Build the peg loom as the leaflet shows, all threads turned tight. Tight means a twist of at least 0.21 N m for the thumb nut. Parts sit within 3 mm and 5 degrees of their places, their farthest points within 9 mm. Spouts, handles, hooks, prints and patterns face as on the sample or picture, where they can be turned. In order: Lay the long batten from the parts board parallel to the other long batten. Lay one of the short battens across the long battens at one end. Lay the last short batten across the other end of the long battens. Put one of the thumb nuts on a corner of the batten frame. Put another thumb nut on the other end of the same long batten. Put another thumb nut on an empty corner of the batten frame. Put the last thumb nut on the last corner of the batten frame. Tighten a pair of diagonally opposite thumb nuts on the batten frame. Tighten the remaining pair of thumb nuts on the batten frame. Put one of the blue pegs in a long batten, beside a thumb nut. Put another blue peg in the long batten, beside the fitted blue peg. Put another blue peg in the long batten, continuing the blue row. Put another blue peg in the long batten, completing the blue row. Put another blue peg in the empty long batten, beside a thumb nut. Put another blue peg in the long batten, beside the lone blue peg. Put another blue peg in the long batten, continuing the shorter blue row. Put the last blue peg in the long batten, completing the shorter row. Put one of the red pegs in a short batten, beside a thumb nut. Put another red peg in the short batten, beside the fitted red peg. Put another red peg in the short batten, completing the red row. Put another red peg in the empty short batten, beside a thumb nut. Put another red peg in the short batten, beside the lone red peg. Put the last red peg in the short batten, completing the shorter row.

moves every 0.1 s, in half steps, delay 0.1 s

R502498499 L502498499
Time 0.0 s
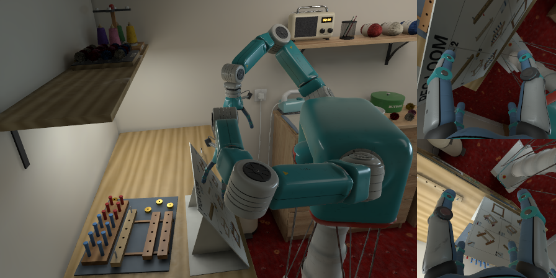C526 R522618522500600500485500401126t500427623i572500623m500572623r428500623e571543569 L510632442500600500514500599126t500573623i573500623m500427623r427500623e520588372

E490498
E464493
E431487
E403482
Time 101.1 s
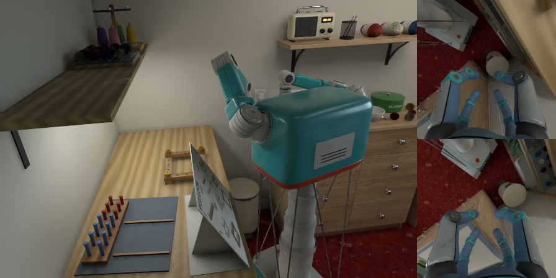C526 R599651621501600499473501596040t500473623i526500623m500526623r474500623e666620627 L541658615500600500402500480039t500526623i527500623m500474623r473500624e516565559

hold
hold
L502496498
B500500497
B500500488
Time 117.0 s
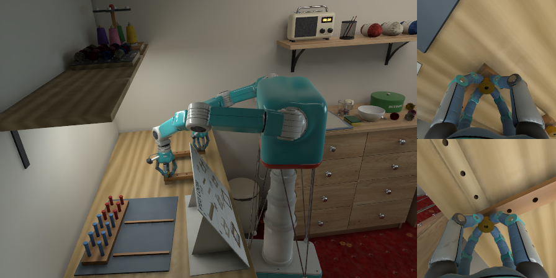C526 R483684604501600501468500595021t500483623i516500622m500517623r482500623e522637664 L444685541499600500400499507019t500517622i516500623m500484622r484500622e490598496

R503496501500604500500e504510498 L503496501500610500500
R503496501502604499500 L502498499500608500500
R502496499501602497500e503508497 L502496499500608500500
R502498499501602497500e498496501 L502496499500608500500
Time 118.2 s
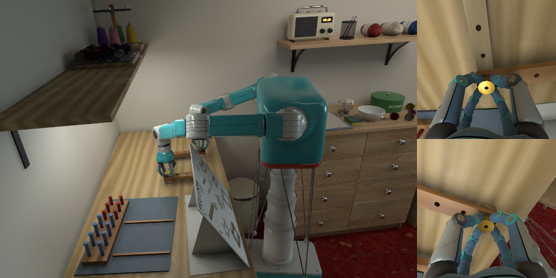C526 R483685604501600500592499461021t500483623i516500622m500517623r482500623e523641662 L444686541500600500579500561019t500517622i516500623m500484622r484500622e489605491

R502496499502602499500e500506496 L502496499500608500500
R503496501501604497500e499498503 L502496499500608500500
R503496501502604499500 L502496499500610500500
R500496500502604499500 L502496499498610501500
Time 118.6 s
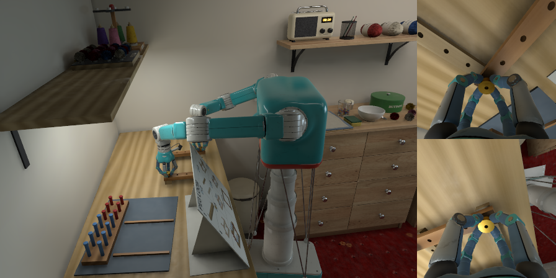C526 R483685604501600500538500408021t500483623i516500622m500517623r482500623e523641662 L444686541500600500599500485019t500517622i516500623m500484622r484500622e489607490

R502496499502604499500 L502494499499584503500
R502496499502604499500e513534484 L503496501501542502500
R502498499500580500500e518544477
R503498501499540498500
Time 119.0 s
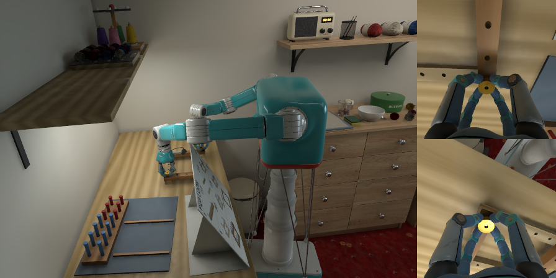C526 R483685604501600501465501406021t500483623i516500622m500517623r482500623e525646660 L444686541499600500580501440019t500517622i516500623m500484622r484500622e489608489

hold
hold
R502496499
hold
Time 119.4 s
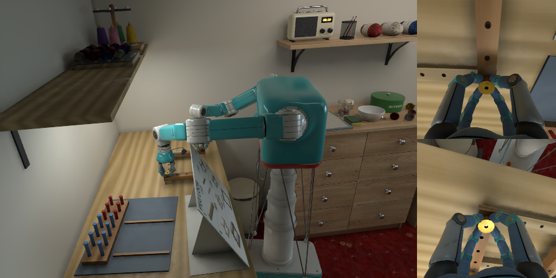C526 R483685604501600500456501410021t500483623i516500622m500517623r482500623e526649658 L444686541499600500580501440019t500517622i516500623m500484622r484500622e489608489

hold
L501494502500500500500
hold
L502494499
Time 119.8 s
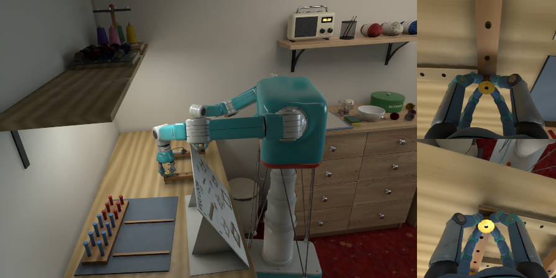C526 R483685604501600500456501410021t500483623i516500622m500517623r482500623e526649658 L444686541500600500580500440019t500517622i516500623m500484622r484500622e489608490

hold
hold
Rt500514493i480500489m499479488r522500488 L502494499t500481488i471501481m500527482r528501482
R502494499500492500500t500505498i493500497m500492497r508500497 L502494499500492500500t500493496i489500495m500510495r510500495
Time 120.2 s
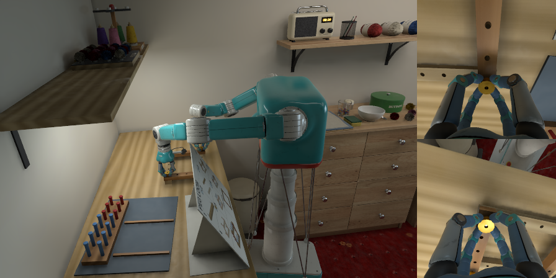C526 R483685604501600500456501410021t500483623i516500622m500517623r482500623e526649658 L444685541500600500580500440019t500517622i516500623m500484622r484500622e489608489

R502494499499456503500t500499500i501500500m500501500r499500500 L502494499500458500500t500501500i501500500m500499500r499500500
R502496499499416503500t500498500i502500500m500502500r498500500 L502494499500418500500t500502500i502500500m500498500r498500500
R502496499498396501500t500497499i503500499m500503499r498500499e483454522 L503496501500400500500t500503500i503500500m500497500r497500500e501488506
R502496499498392501500t500497499i503500499m500503499r497500499 L503496501502396499500t500503500i503500500m500497500r497500500
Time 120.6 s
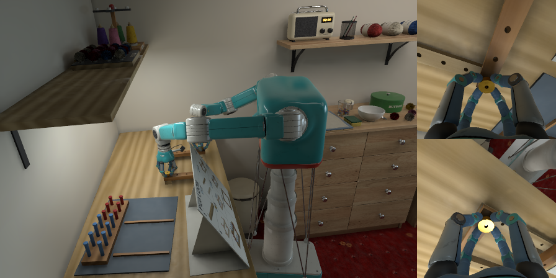C526 R483684604501600501497501400026t500481623i519500623m500520623r479500624e525647660 L444685541500600500597500477025t500519622i519500623m500481622r481500623e489607490

R503496501498392501500t500497499i503500500m500503500 L502496499500396500500
R502498499498392501500t500498500i503500500 L502498499500396500500r499500499
R502498499498392501500i503500501 L503498501500396500500i502500500m500499500r499500500
R503498501499394503500t500499501 L502498499500396500500t500501500i502500500m500498500r498500500
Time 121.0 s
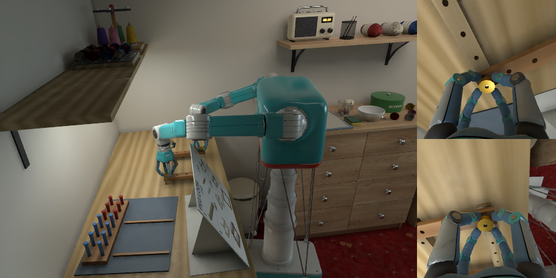C526 R483684604501600501570500428032t500477622i522500622m500523623r477500623e522638663 L444685541500600500586500551030t500522622i521500623m500479623r478500623e489605491

R502496499499394503500m500501500 L502496499500396500500
R500496500498392501500 L502496499501394502500t500502501
R502498499498392501500 L502498499500396500500i501500500e502488506
R502498499496392502500 L502498499502396499500
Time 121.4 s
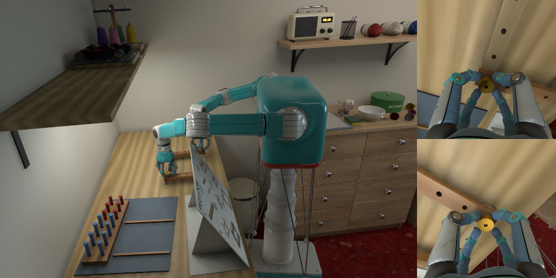C526 R483684604501600501600499500033t500476623i523500623m500523623r477500623e521633664 L444685541500600500525500597033t500523623i523500623m500477623r477500623e489604491

R503496501498392501500 L503496501500396500500m500499501
R501496502499392503500 L502496499500396500500
R502498499498392501500 L500496500500396500500
R502496499498392501500 L502496499500396500500
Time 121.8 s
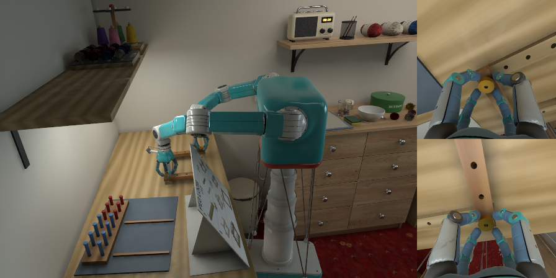C526 R483684604501600500570499572034t500476623i523500623m500523623r477500623e520629665 L444685541500600500450500587035t500524623i524500623m500476623r477500623e489602493

R502496499498392501500 L502498499500396500500e503484512
R502498499498392501500 L502498499500396500500
R503498501498392501500 L503496501500394500500
R503498501498392501500 L503498501500394500500
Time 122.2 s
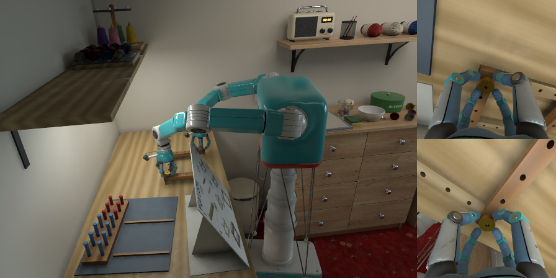C526 R483684604501600500497500600034t500476623i523500623m500523623r477500623e519625665 L444685541500600500404500527035t500524623i524500623m500476624r477500623e490599495

R500496500497392503500 L502496499500396500500
R502496499497392503500 L502496499500396500500
R502496499498392501500 L502496499500396500500
R502498499500392500500 L502498499500396500500
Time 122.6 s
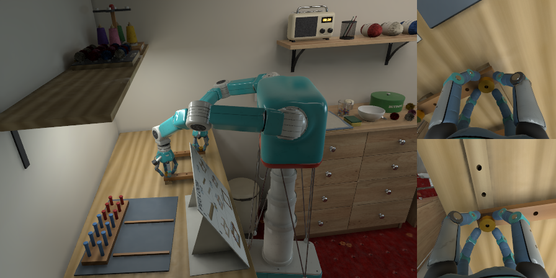C526 R483684604500600500426500567034t500476623i523500623m500523623r477500623e518622666 L444685541500600500412500452035t500524623i524500623m500476624r477500623e490597497

R500498500498394501500 L502498499500396500500
R502496499498392501500 L503496501500396500500
R503496501499392503500 L503496501500396500500
R502498499499392503500 L502498499500396500500
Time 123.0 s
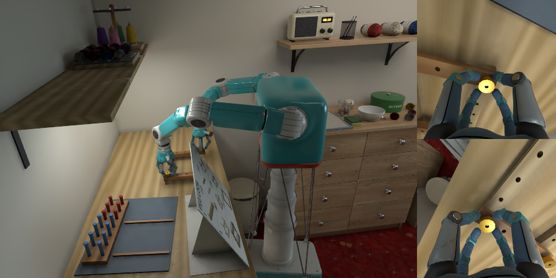C526 R483684604501600500400501494034t500476623i523500623m500523623r477500623e517619666 L444685541500600500471500404035t500524623i524500623m500476624r477500623e491594499

R502498499498392501500 L500498500500396500500
R502496499498400501500 L502496499500402500500
R501496502500438500500 L502496499500438500500
R502498499500476500500
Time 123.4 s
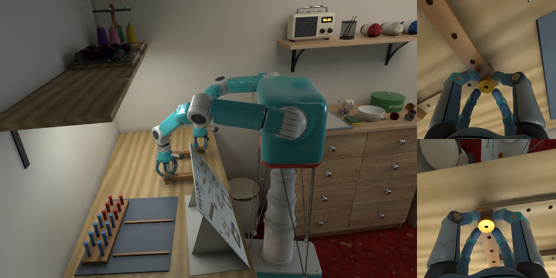C526 R483684604501600500431500428034t500476623i523500623m500523623r477500623e517617666 L444685541500600500542500409035t500524623i524500623m500476624r477500623e492592503

R502498499
L502498499500500500500
hold
Rt500504500i496500500m500496500r503500500 Lt500495500i495500500m500505500r504500501
R502498499500502500500t500505500i495500500m500495500r504500500 L502498499t500494500m500506500
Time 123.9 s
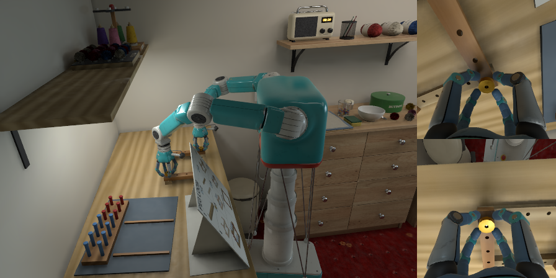C526 R483684604501600500434501425034t500477623i523500623m500523623r477500623e516617666 L444685541500600500545500411034t500524623i524500623m500476624r477500623e492592503

R499498498t500505500i495500500r504500500 L502498499500502500500t500494500i494500500m500506500r505500500
Rt500505500i495500500m500495500r504500500 L502498499t500494500i494500500m500506500r506500500
Rt500501500i495500500m500501500r499500500 Lt500498500i494500500m500506500r506500500
Rt500505497i493500497m500493497r507500497 L502498499501498502500t500498499i498500499m500503499r502500499
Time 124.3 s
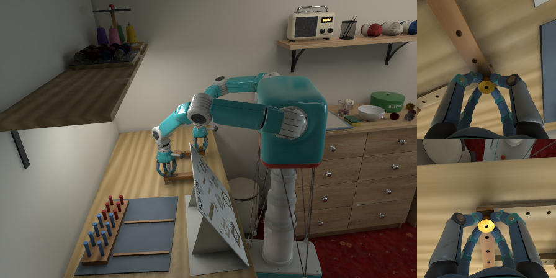C526 R483684604501600500433501425025t500481624i519500624m500520624r479500623e516617665 L444685541500600500544500410023t500518624i518500624m500481624r481500624e492592503

R502498499500506500500t500516492i479500488m500478488r522500489 L502498499500506500500t500488493i483500491m500518490r516500491
R502498499500542500500t500521488i473500482m500471482r529500483 L502498499500542500500t500478487i471500480m500530479r529500480
R502496499502582499500t500519489m500473483 L500498500500582500500t500472481i463500471m500537470r536500471
R502496499502600499500i475500484m500474484 L503496501500600500500t500473482i464500472
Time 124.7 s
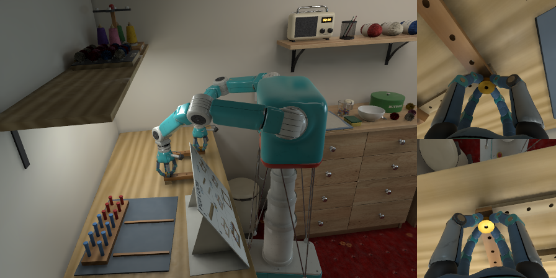C526 R483685604501600500419501441021t500483623i516500622m500518622r481500623e516617665 L444685541500600500525500403020t500516623i517500623m500483623r483500623e491593502

R500496500502602499500i476500485 L503496501501604502500r535500473
R501496502502604499500 L503496501501604502500m500536472
R503496501502604499500 L500496500498604501500
R504496498502604499500 L500496500498604501500
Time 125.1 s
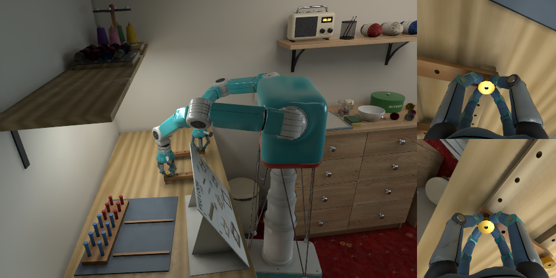C526 R482685604501600500401501514021t500484622i515500622m500518622r480500623e517619665 L444686541500600500450500413019t500516623i516500623m500483623r484500622e490595499

R502496499502604499500e500506500 L502496499500604500500e499506492
R502496499502604499500e506518504 L502496499500604500500
R503496501500604500500 L503494501500604500500
R503496501500604500500t500517490m499473484r528500483 L503496501501604502500
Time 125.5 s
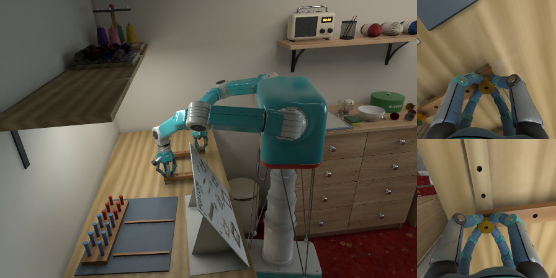C526 R483685604501600501438500579021t500484622i515500622m500518622r480500623e517622666 L444686541500600500404500473019t500516623i516500623m500483623r484500622e490597497

R502496499502604499500m499473484 L503496501501604502500
R502496499502604499500m499473483 L502496499500604500500
R502496499502604499500m498473483 L502496499500606500500
R502496499502602499500i477501485m498473483 L502496499500604500500
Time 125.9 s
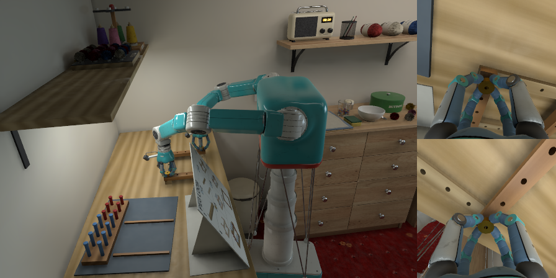C526 R482685604501600501511499599021t500484622i515500622m500518622r480500623e519626666 L444686541500600500412500548019t500516623i516500623m500483623r484500622e489600495

R502496499500604500500i477501485m498473483 L502496499500604500500
R502496499500604500500i477501485m498473483r528501482 L502496499500604500500
R504498498501604497500i477501486m498473484 L502496499501604502500
R502498499501604497500i477501486m498473484r528501483 L502496499501604502500
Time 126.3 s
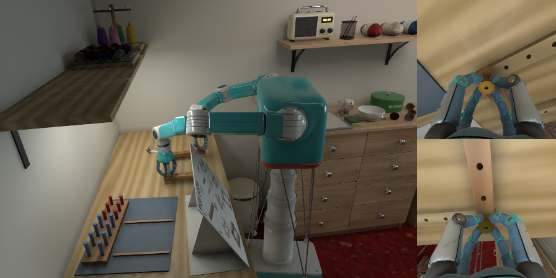C526 R483685604501600500577499564021t500484622i515500622m500518622r480500623e520629665 L444686541500600500471500596019t500516623i516500623m500483623r484500622e489602493

R502496499502604499500i477501486m498473484r528501483 L502496499500604500500
R503496501502604499500i477501486m498473483r529501482 L503496501498606501500
R503496501502604499500i477501486m497473483r529501482 L503496501498606501500e500506500
R503496501502604499500t499516491i477501486m497473483r529501482 L503496501500604500500
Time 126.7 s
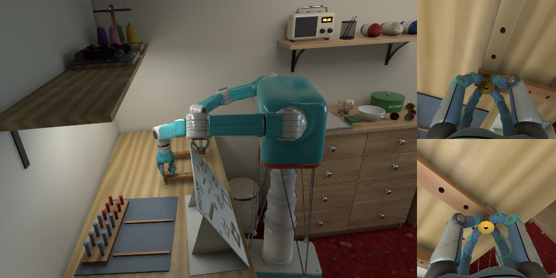C526 R483685604501600500600499492021t500484622i515500622m500518623r480500623e521633665 L444686541500600500547500588019t500516623i516500623m500483623r484500622e489604491

R502496499502604499500t499516491i477501486m497473483r529501482 L503496501500604500500
R502498499502604499500t499516491i477501486m497473483r529501482 L502496499500604500500
R502496499502604499500t499516491i477501486m497473483r529501482 L502496499500604500500
R502496499502604499500t499516491i477501486m497473483r529501482 L502496499500604500500
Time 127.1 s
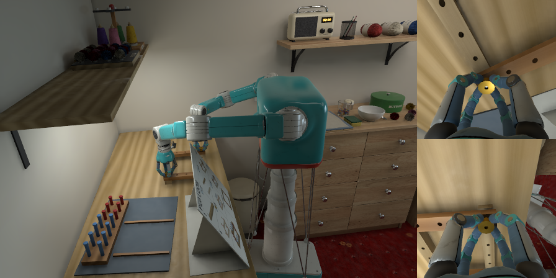C526 R483685604500600500566500425021t500484622i515500622m500518623r480500623e522637664 L444686541500600500595500531019t500516623i516500623m500483623r484500622e489606490

R503496501501604497500t499516491i477502486m497473483r529502482 L503496501500604500500
R503496501501604497500t499516491i477502486m496473483r529502482 L501496502500606500500
R503498501502596499500t499516491i477502486m496472482r529502481 L503496501499598503500e498502501
R502498499502560499500t499516491i478502486m496472482r529502481 L503496501501562502500
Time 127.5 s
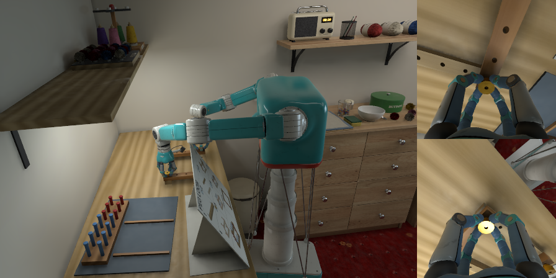C526 R483685604501600500495500400021t500484622i515500622m500518623r480500623e524642662 L444686541500600500590500456019t500516623i516500623m500483623r484500622e489608490

R502496499500524500500t499516491i478502486m496472482r529502481
Rt499516491i478502486m496472482r529502481 L502496499500504500500
Rt499516491i478502486m496472482r529502481 L502496499
Rt499516491i478502486m496472482r529502481
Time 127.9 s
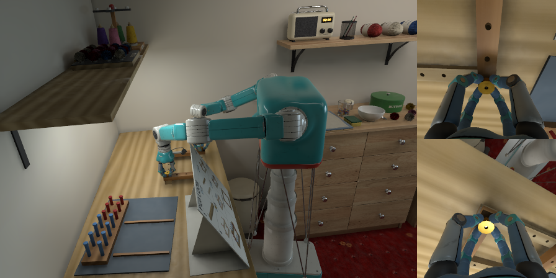C526 R483685604501600500477500403021t500484622i515500622m500518623r480500622e525644661 L444686541500600501580501440019t500516623i516500623m500483623r484500622e489608489

Rt499512494i483502491m498478488r523501487 Lt500480488i472500481m500529480r528500482
Rt500504499i494501498m499492497r509501497 L502494499t500493496i489500495m500511495r510500495
R502494499500492500500t500499500i501500500m500501500r499500500 L502494499500492500500t500501500i501500500m500499500r499500500
R502494499500456500500t500498500i502500500m500502500r498500500 L502494499500456500500t500502500i502500500m500498500r498500500
R502496499500418500500t500498499i502500499m500503500r497500500 L502496499500418500500t500503500i503500500m500497500r497500500
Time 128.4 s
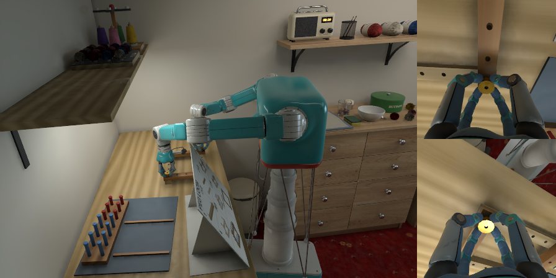C526 R483685604501600500483500401025t500482623i517500623m500520623r479500623e524644661 L444686541500600500584500445023t500518623i518500623m500482624r482500623e489608489

R502496499498400501500t500498499i503500499 L502496499500400500500t500503500i503500500m500497500r497500500
R502498499498396501500m500502500 L502496499500396500500t500505500i505500500m500495500r495500500e502488504
R502498499499396503500t500498500i504500500m500502500 L502496499500396500500
R501498502499396503500i503500501 L503496501500396500500t500502500m500498500r498500500
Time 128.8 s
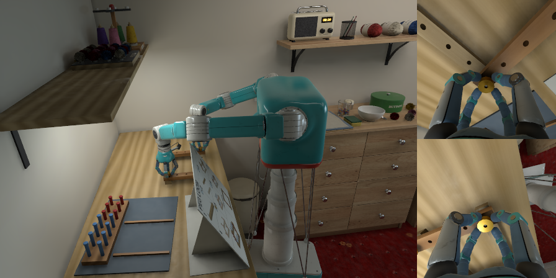C526 R483685604501600501554500416029t500479622i520500622m500522623r477500623e522639663 L444685541500600500599500515032t500522623i522500623m500477624r478500623e489606490

R503496501498396501500 L503498501502396499500i501500500
R502496499498396501500t500498501i502500501 L500498500502394499500
R502498499498396501500 L501498497500394500500
R502498499498396501500 L502496499500396500500
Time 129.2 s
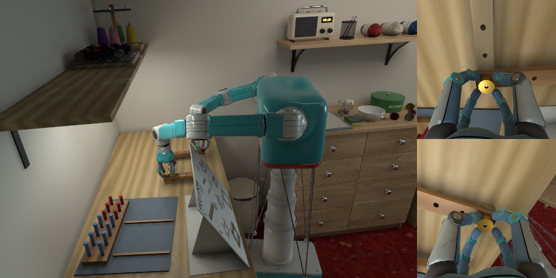C526 R483685604501600501597499477032t500478623i522500623m500523623r477500623e521634664 L444686541500600500559500581034t500524623i524500623m500476624r476500623e489605491

R503496501498396501500i501500500 L503496501500398500500e501486508
R502496499498396501500 L503498501500396500500
R500496500499398503500 L503496501500396500500
R502496499496396502500 L502496499500396500500
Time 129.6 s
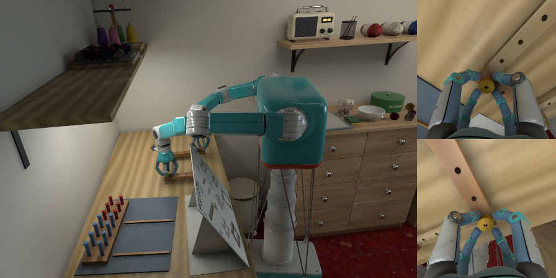C526 R483685604501600501586499551033t500477623i523500623m500523623r477500623e520630665 L444685541500600500486500599034t500524623i524500623m500476624r476500623e489603492

R502498499498396501500 L502498499500396500500
R502498499498396501500t500499500 L502498499500394500500
R503498501498396501500 L502496499500394500500
R503496501498396501500 L502496499500396500500
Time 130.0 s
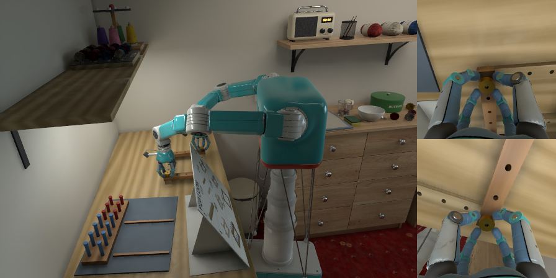C526 R483685604501600500525499597033t500476623i523500623m500523623r477500623e519626666 L444685541500600500421500561034t500524623i524500623m500476624r476500623e489601494

R502496499499396503500 L502496499500396500500
R500496500499396503500 L502498499500396500500e503484512
R502498499498396501500 L502498499500396500500
R502498499498396501500 L503496501500396500500
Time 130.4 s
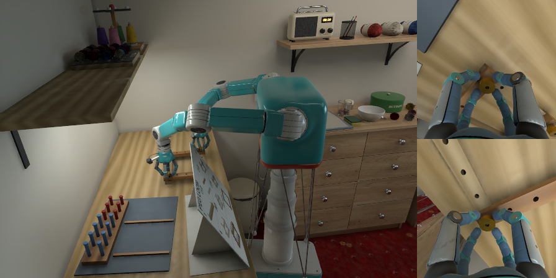C526 R483685604501600501451500587034t500476623i523500623m500523623r477500623e518623666 L444686541500600500401500488034t500524623i524500623m500476624r476500623e490598496

R502498499498396501500 L500496500500396500500
R502496499498396501500 L502498499500396500500
R501496502498396501500 L502498499500396500500
R501496502498396501500 L503496501500396500500
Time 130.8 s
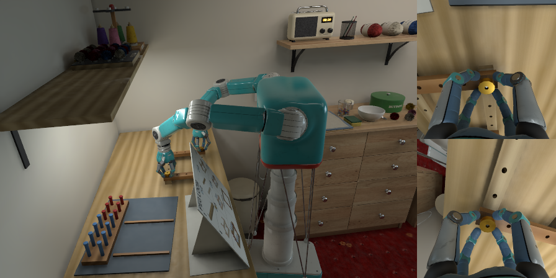C526 R483685604501600500404501527034t500476623i523500623m500523623r477500623e517620666 L444686541500600500438500422034t500524623i524500623m500476624r476500623e490596498

R502498499498396501500 L502496499500396500500
R502498499498396501500 L502496499500396500500
R502496499499396503500 L502496499500396500500
R502496499499404503500 L502498499500402500500
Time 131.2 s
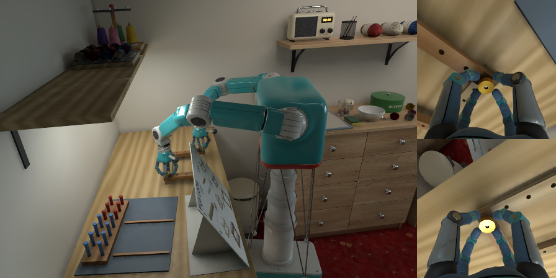C526 R483685604501600500412501452034t500476623i523500623m500523623r477500623e517618666 L444685541500600500510500401034t500524623i524500623m500476624r476500623e491594501

R502498499500440500500 L502498499500438500500
R502498499500478500500
hold
L502496499500500500500
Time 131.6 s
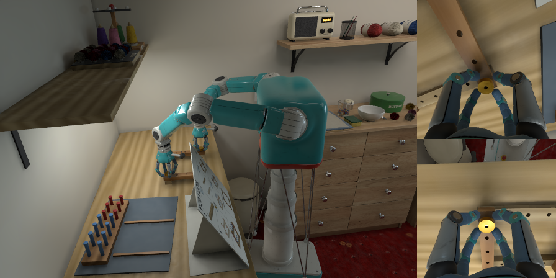C526 R483685604501600500435501424034t500476623i523500623m500523623r477500623e516617665 L444685541500600500546500411034t500524623i524500623m500476624r476500623e492593503

R503496501500500500500
hold
R500498500
hold
L502498499
hold
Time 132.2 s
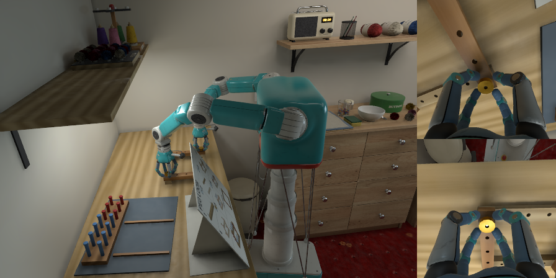C526 R483685604501600500435501424034t500476623i523500623m500523623r477500623e516617666 L444685541500600500546500411034t500524623i524500623m500476624r476500623e492592503

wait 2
Rt500505500i496500500m500495500r505500500 L501498502t500495500i494500500m500506500r505500500
R501498497
Rt500505500i495500500m500495500r505500500 L502498504t500495500i494500500m500506500r505500500
Rt500505500i495500500m500495500r505500500 Lt500495500i494500500r505500500
R502496499t500505500i495500500m500497500r501500500 Lt500499500i499500499m500501499r505500500
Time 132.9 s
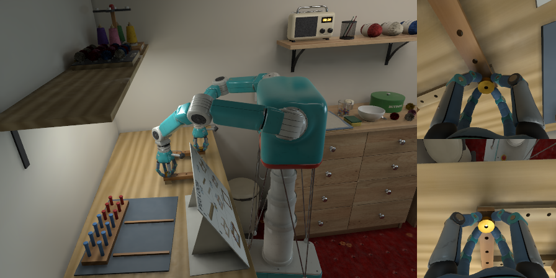C526 R483685604501600500435501424025t500481623i520500623m500519623r480500623e516617665 L444686542500600500546500411026t500519623i520500624m500480624r480500623e492593503

R502496499500508500500t500501500i495500500m500500499 L502498499501508502500t500494497i490500495m500511495r509500496
R502498499500542500500t500505497i494500497m500492496r509500496 L502498499501544502500t500484491i476500486m500525486r523500487
R502498499502580499500t500515492i480500489m500477488r523500488 L503498501500582500500t500480488i471500482m500530481r527500482
R502498499502600499500t500521488i473500482m500470482r530500481 L501496502500600500500i473500483m500528482
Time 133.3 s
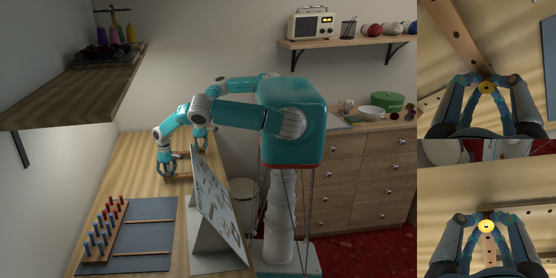C526 R483685604501600500426501433023t500482624i517500624m500519623r481500624e516617665 L444686542499600500533501406022t500517623i518500623m500482623r483500623e491593502

R502496499502604499500m500472483r529500482 L500496500500602500500m500527483
R503496501502604499500 L502496499498604501500t500482490r525500484
R503496501502604499500r528500483 L502496499500606500500
R503496501500604500500 L502496499500606500500
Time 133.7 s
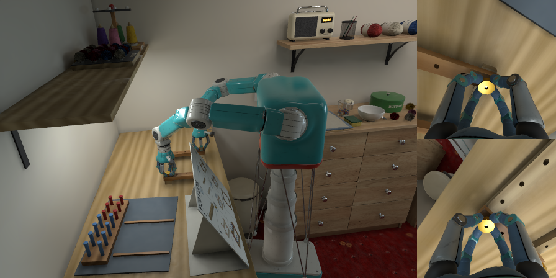C526 R483685604501600501400501502020t500484623i516500623m500517623r483500623e517620665 L444686542500600500460500408020t500517622i517500623m500483623r483500622e490596499

R502496499500604500500 L502496499501604502500
R502496499502604499500 L502496499501604502500
R502496499502604499500 L502496499500604500500e499506494
R502496499502604499500 L502496499498604501500
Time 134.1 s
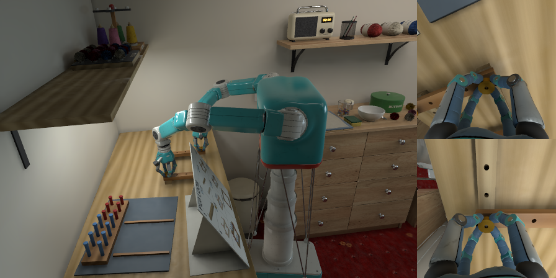C526 R483685604501600500430500571020t500484623i516500622m500517623r483500623e517622666 L444686542500600501407500463020t500517622i517500623m500483623r483500622e490599496

R503498501502604499500 L503496501498604501500
R503498501502604499500 L502496499500606500500
R502496499502604499500 L502494499501606502500
R502496499502604499500 L502496499501604502500
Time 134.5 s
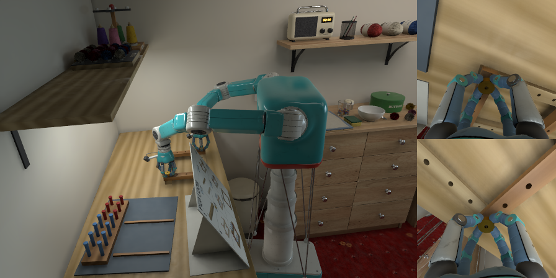C526 R483685604501600500499500600020t500484623i516500622m500517623r482500623e518625666 L444686541500600500408500539020t500517622i517500623m500483623r483500622e489600495

R502496499502604499500 L503496501500604500500
R502496499500604500500 L502496499500604500500
R502496499500604500500 L502496499500604500500
R503498501501604497500e507526497 L502496499500606500500
